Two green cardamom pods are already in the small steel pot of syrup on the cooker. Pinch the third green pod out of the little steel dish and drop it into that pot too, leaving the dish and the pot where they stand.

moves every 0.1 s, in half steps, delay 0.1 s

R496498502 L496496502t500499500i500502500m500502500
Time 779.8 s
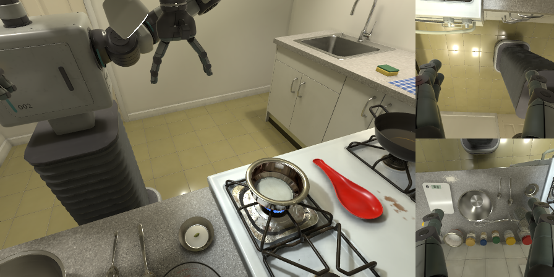C539 R410530313500600500595500533126t500425646i512574647m488574647e318488339 L479557391500600500405500467126t500575645i512426647m488426647e494521481

Lt500501498i500505500m500505500
Lt500488504i500519505m500519505
L496498502t500479506i500522505m500522505
Lt500478506i500522504m500522504
Lt500484503i500522502m500522502
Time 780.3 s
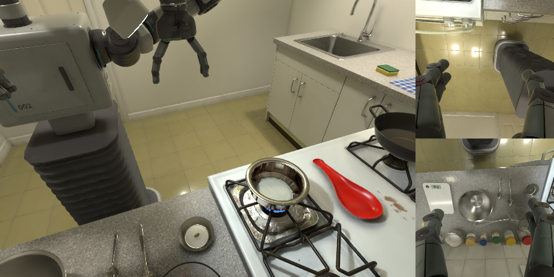C539 R410530313500600500595500533126t500425646i512574647m488574647e318488339 L479557391500600500405500467108t500565648i512441650m488441650e494521481

Lt500490501i500522500m500522500
Lt500492500i500522499m500522499
Lt500492499i500522497m500522497
Lt500490499i500521496m500521496
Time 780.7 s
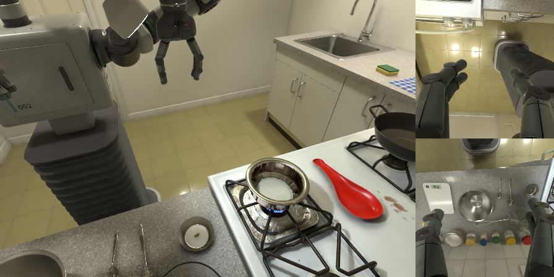C539 R410530313500600500595500533126t500425646i512574647m488574647e318488339 L479557391500600500405500467064t500548651i512467652m488467652e494521481

Lt500489497i500521494m500521494
Lt500489497i500519493m500520493
Lt500489496i500514493m500519491
Lt500492497i500509495m500518491
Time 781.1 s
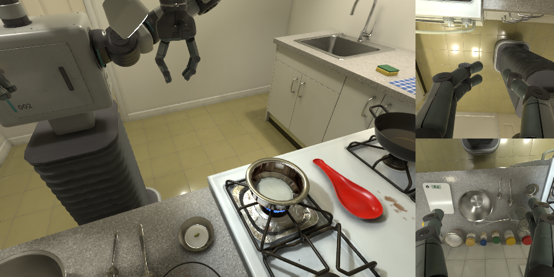C539 R410530313500600500595500533126t500425646i512574647m488574647e318488339 L479557391500600500405500467026t500535649i512492646m488492646e494521481

Lm500517489
Lm500515489
L495494503m500510490
Lm500507492
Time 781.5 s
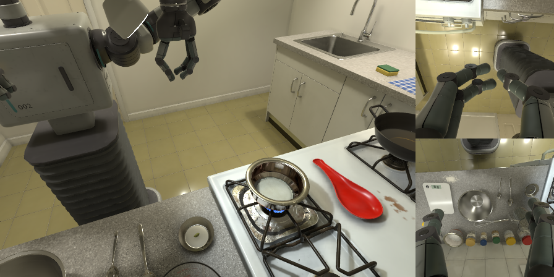C539 R410530313500600500595500533126t500425646i512574647m488574647e318488339 L479557391500600500405500467004t500528646i512500641m488513634e494521481

Lm500504493
Lm500503493
Lm500502494
L496498502m500502494
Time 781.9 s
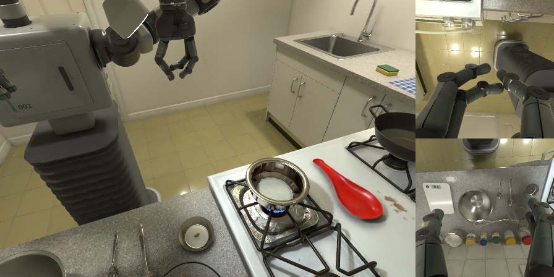C539 R410530313500600500595500533126t500425646i512574647m488574647e318488339 L479557391500600500405500467000t500528646i512501641m488520624e494521481

L496510497500506500500m500502494
L497524490500514500500m500501494
L501540479500520500500t500499499m500501493
L503554470499524498500t500497499m500501494
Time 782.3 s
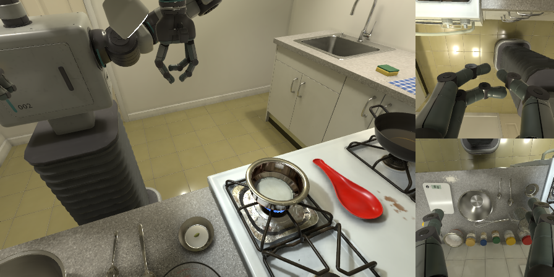C539 R410530313500600500595500533126t500425646i512574647m488574647e318488339 L479559390500600500404500472000t500527646i512501641m488522616e495522480

L504566455499528498500t500496498m500500493
L506570441500528500500t500496498m500500494
L505558444500522500500t500497498m500500494
L504540455499516498500t500497498m500500494e537584436
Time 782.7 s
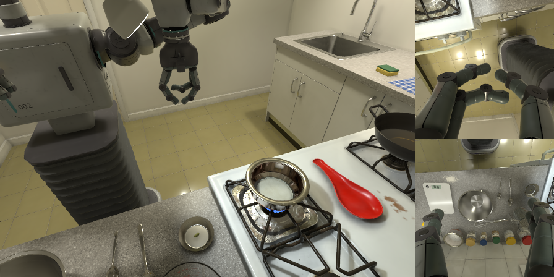C539 R410530313500600500595500533126t500425646i512574647m488574647e318488339 L480573380500600501400500491000t500524644i512501641m488523608e503531469

L504532462497514499500t500497498m500499494e535622431
L503530461498514501500t500498498m500499494e524630428
L504538445500520500500m500499495e513602419
L505546426499526498500e505570412
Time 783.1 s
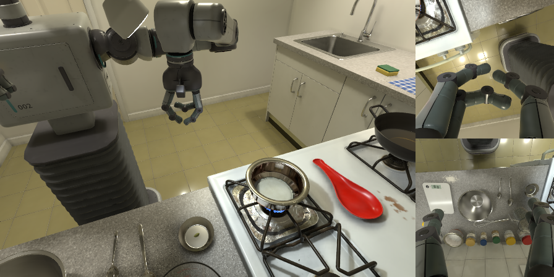C539 R410530313500600500595500533126t500425646i512574647m488574647e318488339 L482582371499600500400499502000t500520641i512501641m488522601e509553455

L508552413499528498500e502544414
R496498500 L510548412499526498500e498530425
L510544412499526498500e496522430
L510544412499528498500e493520428
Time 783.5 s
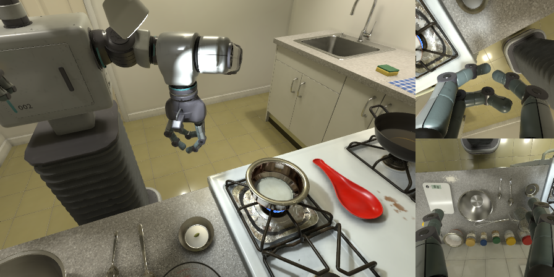C539 R410530313500600500595500533126t500425646i512574647m488574647e318488339 L484593353500600501402499522000t500520641i512501641m488522598e510565437

L511546414497528499500
L512548411497528499500
L512552416497526499500
L510556421498526501500
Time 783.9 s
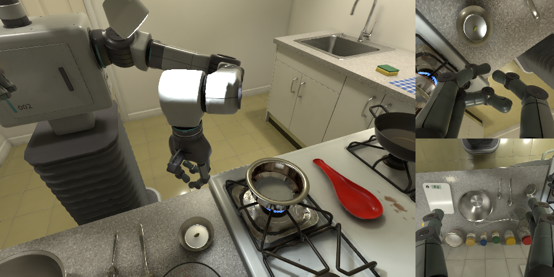C539 R410530313500600500595500533126t500425646i512574647m488574647e318488339 L487603333500600500409500542000t500520641i512501641m488522598e507570421

L507560438500528500500
L504558460497528499500
L502550481497524499500
L501534497497518499500
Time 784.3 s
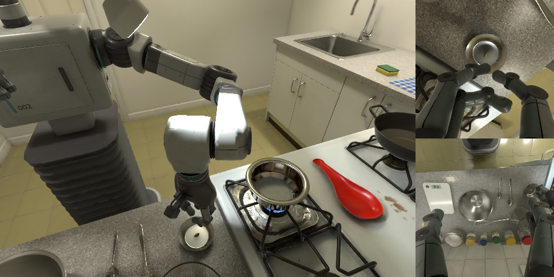C539 R410530313500600500595500533126t500425646i512574647m488574647e318488339 L489617319500600501420499560000t500520641i512501641m488522598e503575411

L496520502
hold
L498498501500500500500
L498496501
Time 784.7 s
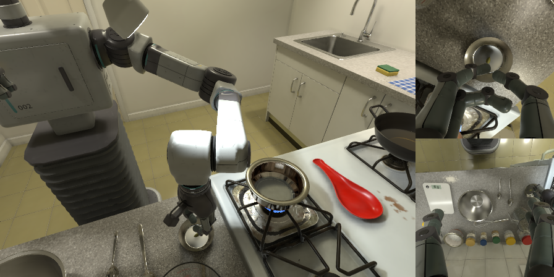C539 R410530313500600500595500533126t500425646i512574647m488574647e318488339 L489622319500600500425500566000t500520641i512501641m488522598e503576411

Lt500501500
L498500501
L498504501
L498506501
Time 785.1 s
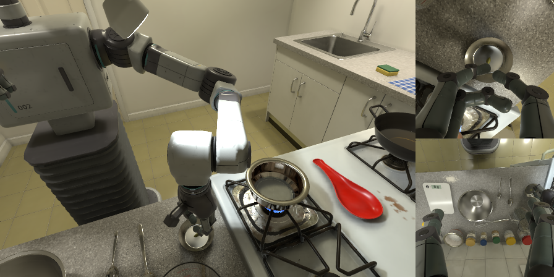C539 R410530313500600500595500533126t500425646i512574647m488574647e318488339 L489622319500600500425500566000t500521641i512501641m488522598e503576411

L499506498
L499508498
L497508499
L498506501
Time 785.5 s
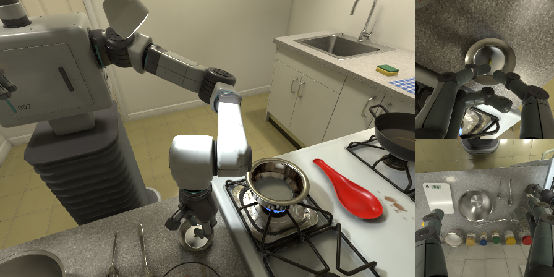C539 R410530313500600500595500533126t500425646i512574647m488574647e318488339 L489625318500600500425500566000t500521641i512501641m488522598e502577411

L498506501
L498508501
L498508501
L498506501
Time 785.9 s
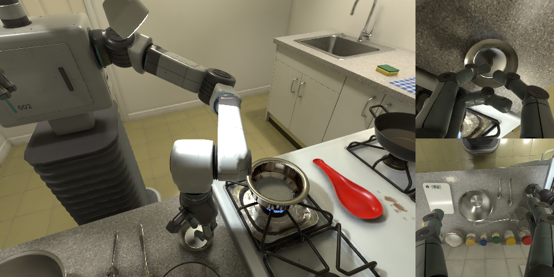C539 R410530313500600500595500533126t500425646i512574647m488574647e318488339 L489627318500600500425500566000t500521641i512501641m488522598e502577411

L498506501
L498508501
L496508502
L496508502
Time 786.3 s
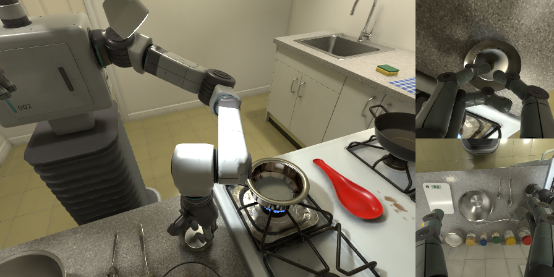C539 R410530313500600500595500533126t500425646i512574647m488574647e318488339 L490629318500600500425500566000t500521641i512501641m488522598e502578411

L496506502
L498506501
L498506501
L498508501
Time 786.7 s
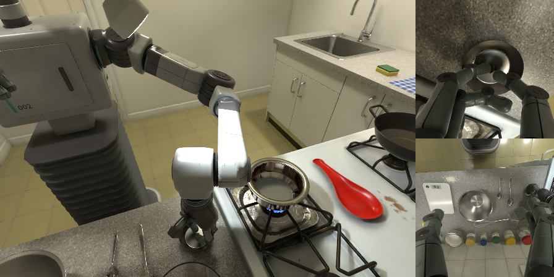C539 R410530313500600500595500533126t500425646i512574647m488574647e318488339 L489631318500600500425500566000t500521641i512501641m488522598e502579411

L498496501t500501500
Lt500501500
L498496501
hold
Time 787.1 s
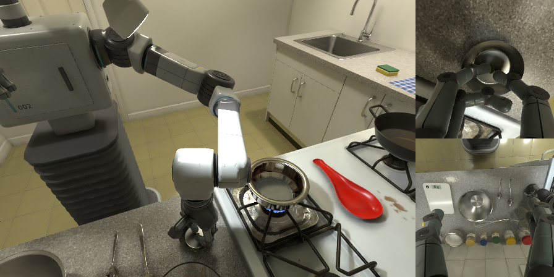C539 R410530313500600500595500533126t500425646i512574647m488574647e318488339 L490632318500600500425500566000t500521640i512501641m488522598e502579411

Lt500499500
Lt500499500
hold
L498498501
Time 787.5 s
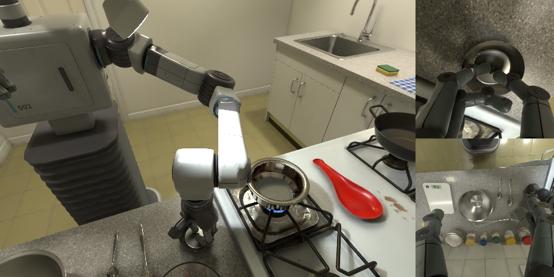C539 R410530313500600500595500533126t500425646i512574647m488574647e318488339 L489632318500600500425500566000t500521640i512501641m488522598e502579411

hold
L496498502
L496498502
hold
Lt500501500
Lt500495499
hold
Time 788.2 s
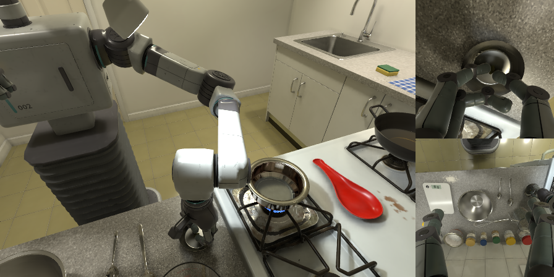C539 R410530313500600500595500533126t500425646i512574647m488574647e318488339 L489632318500600500425500566000t500520639i512501641m488522598e502579411

Lt500495499
Li500500499
hold
hold
